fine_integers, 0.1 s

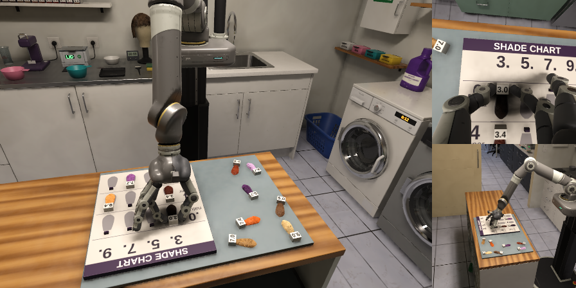R 692 -174 53, 37 -5 -93, -1 -100 5, 27, tips 0 -28 176, 30 95 176, 0 22 178, -30 94 176. Base. Camera 1218 -208 617, -81 24 -53, 26 97 4
69173,-17368,5329,30334,-18,5849,2715,0,-2802,17567,3034,9470,17612,0,2243,17776,-3034,9449,17644,0,0,0

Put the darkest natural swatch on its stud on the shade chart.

69174,-17272,5514,30333,-17,5846,3018,0,-2937,17564,3034,9481,17603,0,2442,17782,-3034,9408,17662,1,0,0
